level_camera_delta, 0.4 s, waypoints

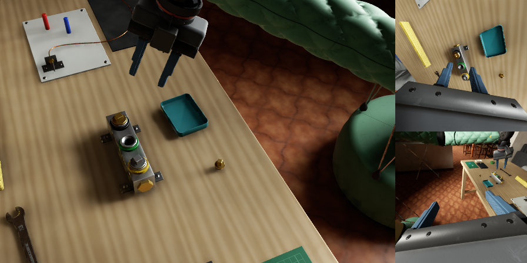R 174 433 1070, 13 38 -92, -94 -26 -24, 110. L -70 540 583, -35 93 -10, 93 33 -18, 40. Camera 693, 1 76 65, 100 -2 0

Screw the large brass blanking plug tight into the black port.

R500500499500500500500 L530479507513463525500
